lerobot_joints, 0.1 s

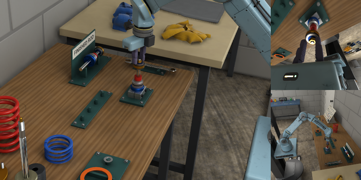R joints -5 41 -27 90 4 64 158, 607 -121 155, 0 0 -100, -41 -91 0, 26. Torso joints 448. Camera 197 1212 860, 26 -82 -51, -94 -33 6
{"j1.pos": -4.7, "j2.pos": 40.8, "j3.pos": -27.1, "j4.pos": 89.6, "j5.pos": 3.6, "j6.pos": 64.3, "j7.pos": 157.9, "grip.pos": 36, "t1.pos": 448.3}

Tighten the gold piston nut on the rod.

{"j1.pos": -4.6, "j2.pos": 40.7, "j3.pos": -27.1, "j4.pos": 89.6, "j5.pos": 3.7, "j6.pos": 64.3, "j7.pos": 157.8, "grip.pos": 36, "t1.pos": 448.3}
